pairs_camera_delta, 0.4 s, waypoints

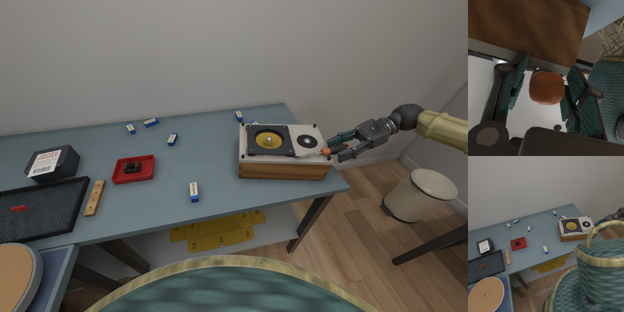R 363 -23 647, -87 45 19, 21 70 -68, 52. Base. Head 3 46. Camera 570, 0 -70 -72

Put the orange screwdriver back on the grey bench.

position x=-2 y=+0 z=-1 rotation rx=+3.6 ry=+12.0 rz=-11.6 | base forward=+0 left=+0 turn_left=+0.0
